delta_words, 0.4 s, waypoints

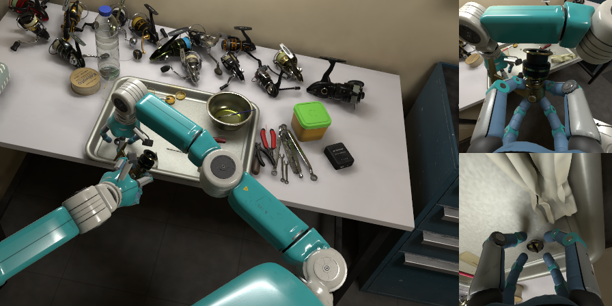R -162 1079 909, -17 97 16, -98 -15 -12, 41, tips 0 -27 123, 27 0 122, 0 27 123, -28 0 123. L -88 924 673, 33 54 78, 89 -46 -5, 28, tips 0 23 123, 25 0 123, 0 -19 121, -17 0 121. Camera 1097, 10 77 64, 99 -13 0

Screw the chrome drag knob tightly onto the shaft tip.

R down 1 tipaway 0 close 24t500509497i486500496m500486495r514500495 L right 0 close 15t501482491i471501484m508516491r507501497
